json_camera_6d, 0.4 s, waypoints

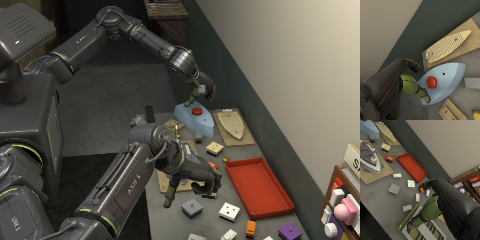R 24 170 884, -2 84 54, 87 -25 42, 96, tips 15 -12 123, 23 106 124, 6 106 125, -10 40 66, -21 39 60. L 63 -68 1368, -20 64 75, -85 26 -45, 76, tips 15 -1 124, 23 -91 126, 6 -95 125, -10 -40 66, -21 -39 59. Base. Camera 782, 3 -84 -55
{"right": {"position": [0.024, 0.170, 0.884], "rotation": [-0.487, -0.483, 0.728, 0.873, -0.251, 0.418], "gripper": 0.096, "thumb": [0.015, -0.012, 0.123], "index": [0.023, 0.106, 0.124], "middle": [0.006, 0.106, 0.125], "ring": [-0.010, 0.040, 0.066], "little": [-0.021, 0.039, 0.060]}, "left": {"position": [0.063, -0.068, 1.368], "rotation": [0.485, 0.725, -0.488, -0.851, 0.264, -0.454], "gripper": 0.076, "thumb": [0.015, -0.001, 0.124], "index": [0.023, -0.091, 0.126], "middle": [0.006, -0.095, 0.125], "ring": [-0.010, -0.040, 0.066], "little": [-0.021, -0.039, 0.059]}, "base": [0.000, 0.000, 0.000]}

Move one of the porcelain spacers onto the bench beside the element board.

{"right": {"position": [0.024, 0.170, 0.884], "rotation": [-0.487, -0.483, 0.728, 0.873, -0.251, 0.418], "gripper": 0.096, "thumb": [0.015, -0.012, 0.123], "index": [0.023, 0.106, 0.124], "middle": [0.005, 0.106, 0.125], "ring": [-0.010, 0.040, 0.067], "little": [-0.021, 0.039, 0.060]}, "left": {"position": [0.051, -0.093, 1.309], "rotation": [0.436, 0.703, -0.562, -0.886, 0.226, -0.406], "gripper": 0.052, "thumb": [0.015, -0.010, 0.124], "index": [0.023, -0.073, 0.126], "middle": [0.006, -0.074, 0.126], "ring": [-0.010, -0.040, 0.066], "little": [-0.021, -0.040, 0.059]}, "base": [0.000, 0.000, 0.000]}
